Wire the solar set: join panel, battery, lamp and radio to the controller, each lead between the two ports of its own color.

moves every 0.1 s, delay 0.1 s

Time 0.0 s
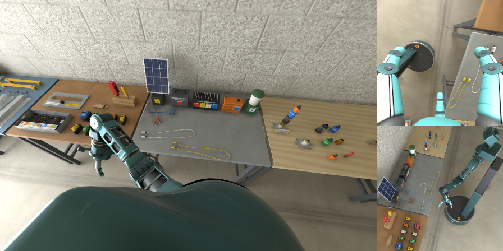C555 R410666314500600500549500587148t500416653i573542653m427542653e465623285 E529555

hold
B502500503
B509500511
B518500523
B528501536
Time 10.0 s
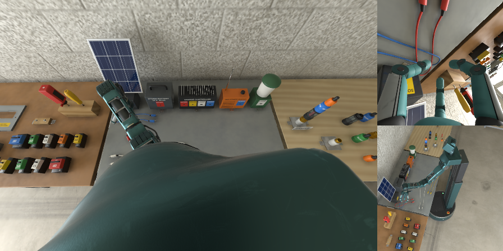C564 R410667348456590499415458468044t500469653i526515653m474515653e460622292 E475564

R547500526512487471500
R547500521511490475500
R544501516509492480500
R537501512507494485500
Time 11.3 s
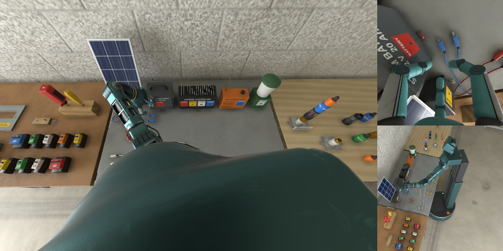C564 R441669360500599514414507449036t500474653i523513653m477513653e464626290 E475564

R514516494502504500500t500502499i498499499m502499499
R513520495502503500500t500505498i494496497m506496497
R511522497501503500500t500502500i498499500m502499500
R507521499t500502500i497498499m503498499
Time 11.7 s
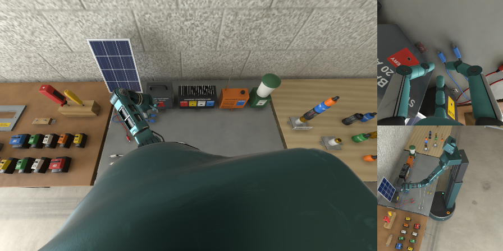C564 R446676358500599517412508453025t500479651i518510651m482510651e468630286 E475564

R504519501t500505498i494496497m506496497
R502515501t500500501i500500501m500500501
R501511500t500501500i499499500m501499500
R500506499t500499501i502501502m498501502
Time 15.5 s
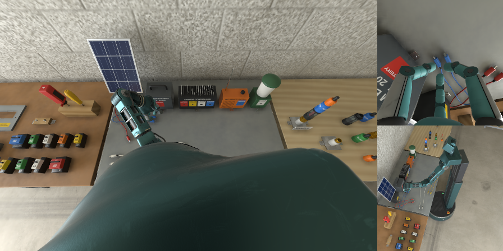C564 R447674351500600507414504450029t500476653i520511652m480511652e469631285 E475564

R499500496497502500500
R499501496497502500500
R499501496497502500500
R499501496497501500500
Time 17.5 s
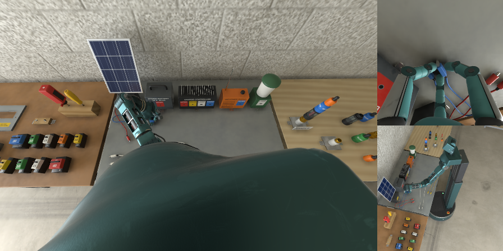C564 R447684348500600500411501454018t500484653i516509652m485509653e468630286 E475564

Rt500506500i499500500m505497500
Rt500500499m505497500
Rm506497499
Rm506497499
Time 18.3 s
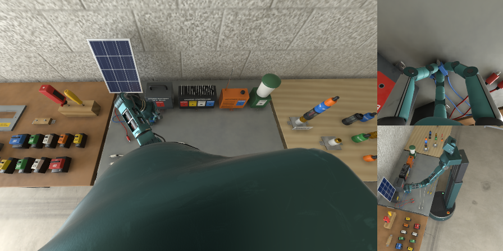C564 R447684348500600500411500454010t500487652i516509653m492505653e468630286 E475564

Rt500509496i486492493m513493492
hold
R500497500
R500494500
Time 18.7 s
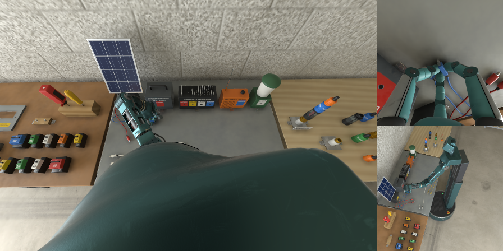C564 R447684348500600500411500454006t500491650i515509652m494504651e469630286 E475564

R500490500
R500488500
R500485500
R500485500
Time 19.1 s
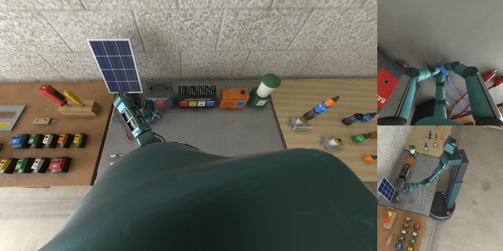C564 R447680348500600500411501453006t500491650i515509652m494504651e468630286 E475564

R500490500
R500496500
hold
hold
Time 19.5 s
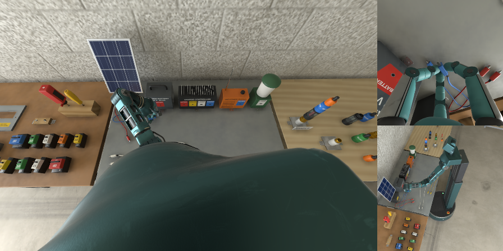C564 R447676348500600500411501453006t500491650i515509652m494504651e468630286 E475564

R508499494499498500500
R517498488500495500500
R528498484500492500500
R536498484500490500500
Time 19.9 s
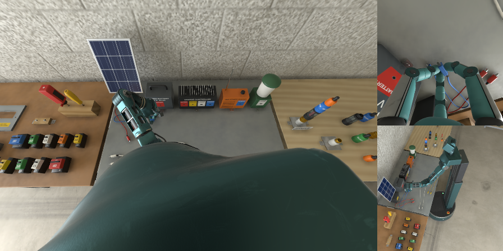C564 R453676344500600500415500448006t500491650i515509652m494504651e473634281 E475564

R545498485500488500500
R550499487500487500500
R554500491500486500500
R555501494500485500500
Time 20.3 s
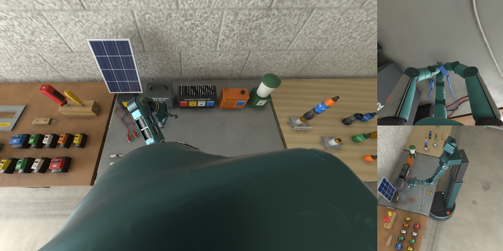C564 R470675339500600500424500436006t500491650i515509652m494504651e485641271 E475564

R555501498500486500500
R555502501500486499500
R555503505500487499500
R554504508500488500500
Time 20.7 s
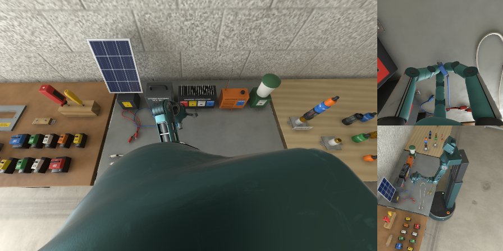C564 R492676339500600500438500421006t500491650i515509652m494504651e493643265 E475564

R550506509500490500500
R545508510500493499500
R536510509500495499500
R528512508
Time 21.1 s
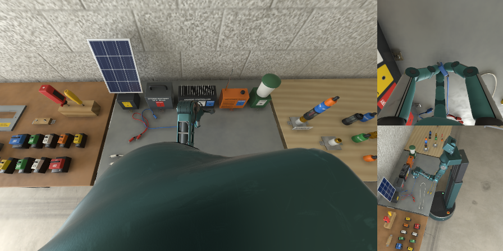C564 R514679343500600499449499414006t500491650i515509652m494504651e498643266 E475564

R518513506501499500500
R511511504
R505507501t500500499i490494495m505497496
Rt500492501i498499498m495503499
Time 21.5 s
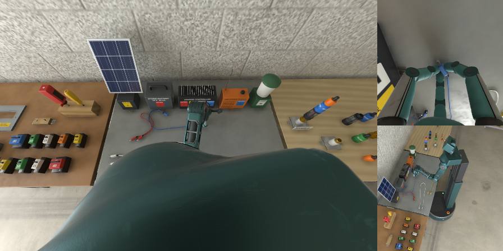C564 R519683345499600500450500413006t500491650i515509652m494504651e500642267 E475564

Rt500487502i503502500m488507501
Rt500487502i504502500m487507501
Ri504502500m489506501
Rt500498500i502501500m496503501
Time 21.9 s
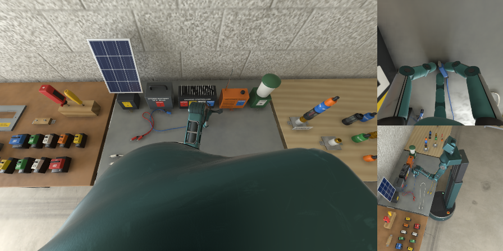C564 R519683345500600500450500413026t500478652i518511652m483510652e500643267 E475564

hold
hold
R500499501
R499497502t500497500i503502500m498501500
R499494502t500494500i505503500m496503500
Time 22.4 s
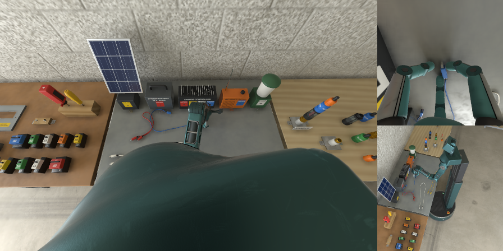C564 R519683345500600500450500413029t500477652i520511652m480512653e500642267 E475564

R499490501t500495500
R500486500
R500484500
R500489500
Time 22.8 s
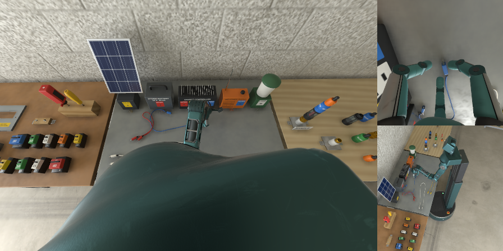C564 R519679346500600500450500413039t500471652i524514652m476514653e500642269 E475564

R500495500
hold
hold
R497499501502505495500t500501500i499500500m501500500
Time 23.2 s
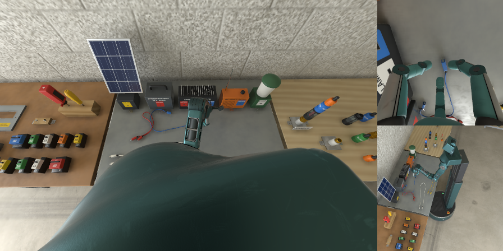C564 R519677346500600500450500413040t500471652i524514652m476514653e500642269 E475564

R493497502504510491500t500503499i496498499m505497498
R488495502508516486500t500501500i499500500m501500500
R486494502510520483500
R484494502513524479500
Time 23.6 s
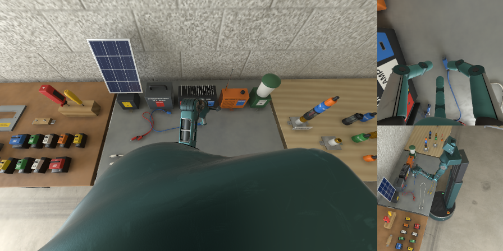C564 R516675346515599507437515423036t500473652i523513652m478513652e495643266 E475564

R484494502515525477500
R484494501516525477500
R485493501517524478500
R487494500515520480500
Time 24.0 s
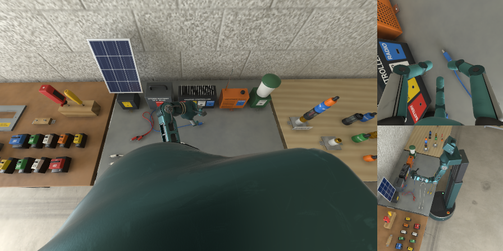C564 R510672347548587516426549455037t500473652i523513652m477513653e488642269 E475564

R489494500513516483500
R492495499510512487500
R494496499508509491500
R497499499504505495500
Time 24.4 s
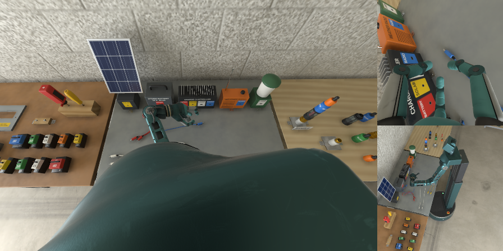C564 R507670347569570517432571480037t500473652i523513652m477513653e483639274 E475564

hold
R501500500
R501500500500500501500
hold
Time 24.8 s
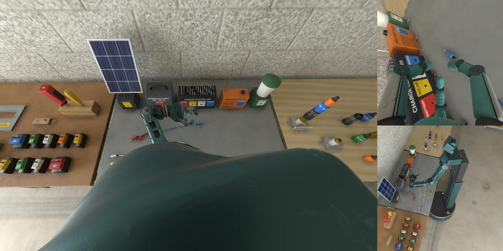C564 R506669347571568517434573484037t500473652i523513652m477513653e482639275 E475564

Rt500502500i498499500m503498500
R504502497t500504500i496498500m505497500
R509504494500499500500t500504500
R514508492500498500500t500504500i497498500
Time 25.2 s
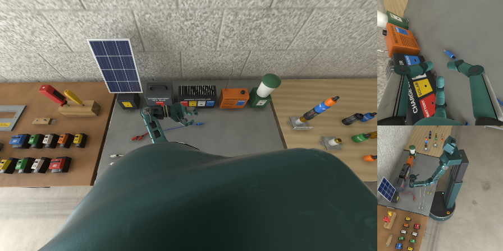C564 R508670346571568517434573484031t500475652i521512652m480512653e483640273 E475564

R516511491500498500500t500503499i496498499m505497498
R516516492t500501500i499499500m501500500
R514519494500499500500t500503499i496498498m505497498
R510519497t500508497i490494495m510494495
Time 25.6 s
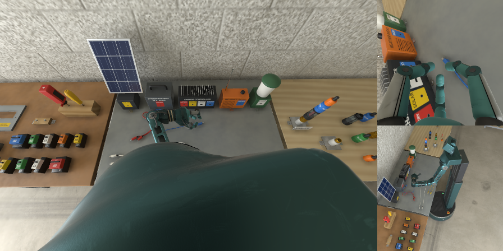C564 R514675343571568519434573483024t500479652i518510652m483510652e487642269 E475564

R506517498500499500500t500500501i501501501m498501501
R503513499
R501510499t500498502i503502503m497502503
R500506500t500504501i498499501m503498501
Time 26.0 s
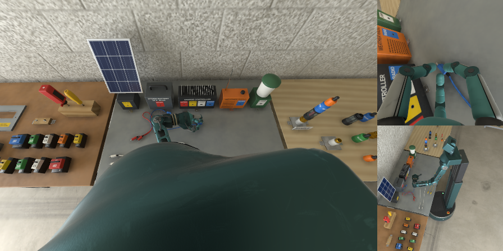C564 R516682342570568519434573482022t500480652i517510652m484509652e488642268 E475564

R499503501t500505500i496498500
Rt500502500i498499500m501499500
R500501500t500504498i495497498m506497497
R500501500t500509496i489494495m512493494
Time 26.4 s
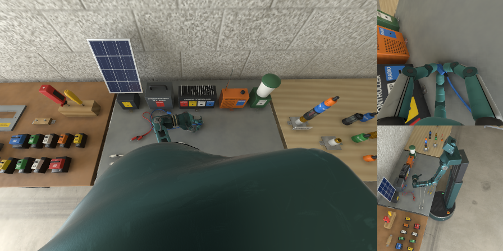C564 R516683342570568519434573482014t500484653i514508652m487507653e487642268 E475564

R500501500i489494494
Rt500510495i486492491m514492491
Rt500510495i484491490m516491490
R500498500
